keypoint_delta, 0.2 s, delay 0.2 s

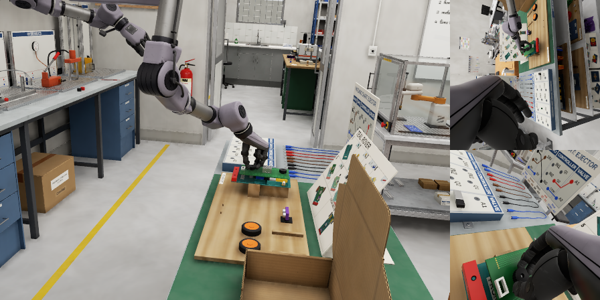R 125 485 1317, -1 100 0, 87 1 49, 18, tips 15 29 125, 22 63 126, 5 62 125, -12 43 56, -28 40 51. L -340 166 1746, 38 76 52, -72 -11 69, 24, tips 15 -27 124, 22 -66 125, 5 -67 125, -11 -40 66, -27 -38 59. Base. Camera 597, 2 31 95, 100 -6 0

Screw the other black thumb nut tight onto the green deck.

R499500502513500519493500478t503518495i499489497m500494497r500500500l500500500 L500500500497499503503500497t500500500i500500500m500499500r500500500l500500500 B500500500
